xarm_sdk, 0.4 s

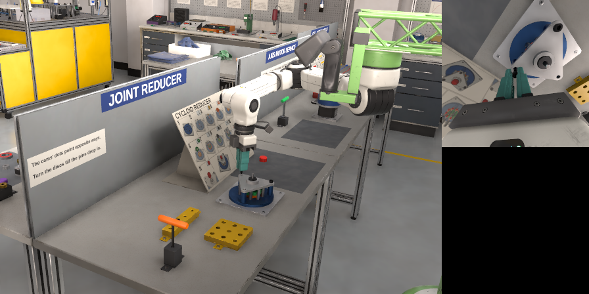R 709 38 948, 0 0 -100, -68 73 1, 12. Base. Camera 363 1418 1570, 27 -89 -36, -95 -31 4
arm.set_servo_cartesian([709.4, 37.7, 947.7, 179.7, 0.0, -136.8])
arm.set_gripper_position(108)
base.move(0.0, 0.0, 0.0)

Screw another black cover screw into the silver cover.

arm.set_servo_cartesian([708.9, 36.5, 938.6, 179.7, -0.1, -129.3])
arm.set_gripper_position(0)
base.move(0.1, 0.0, 0.0)
